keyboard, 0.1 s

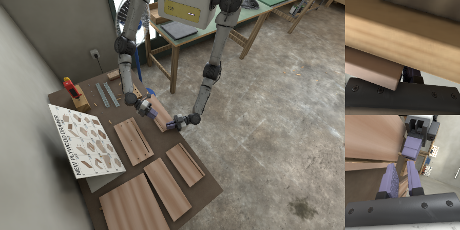R -72 849 527, 83 42 -36, 48 -88 8, 19. L 16 874 467, -95 -1 -32, 32 0 -95, 6. Base. Camera 1700, 4 85 53, 100 -5 0

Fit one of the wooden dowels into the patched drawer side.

L> z15
